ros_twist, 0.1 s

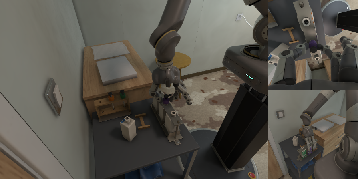R 455 12 1005, -9 1 -100, -98 16 9, 24, tips 0 -25 175, 30 95 176, 0 22 177, -30 95 176. Base. Camera 636 487 1461, -6 -78 -62, -99 13 -7

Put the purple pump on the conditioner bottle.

twist: {linear: {x: 0.001, y: -0.001, z: -0.011}, angular: {x: 0.00, y: 0.00, z: 0.00}}
gripper: {position: 0.009}
thumb: {thumb_x: 0.000, thumb_y: 0.000, thumb_z: 0.000}
index: {index_x: 0.000, index_y: 0.000, index_z: 0.000}
middle: {middle_x: 0.000, middle_y: 0.000, middle_z: 0.000}
ring: {ring_x: 0.000, ring_y: 0.000, ring_z: 0.000}
cmd_vel: {linear: {x: 0.000, y: 0.000}, angular: {z: 0.00}}
